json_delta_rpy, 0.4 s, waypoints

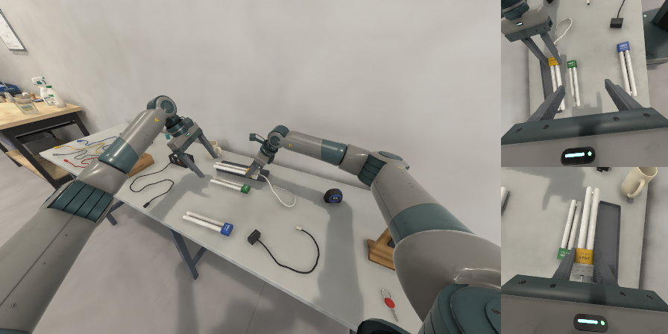R 759 -228 90, 39 33 -86, 77 -63 11, 43. L 727 -37 194, -9 -43 -90, -75 63 -22, 100. Camera 140 -29 597, 76 -25 -59, -31 -95 0

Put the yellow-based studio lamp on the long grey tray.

{"right": {"position": {"x": 67.3, "y": -42.6, "z": -19.3}, "rotation": {"roll": 3.6, "pitch": 4.5, "yaw": 0.3}, "grip": 0.25}, "left": {"position": {"x": -4.3, "y": 14.6, "z": 10.5}, "rotation": {"roll": -0.1, "pitch": 0.6, "yaw": -0.4}}}
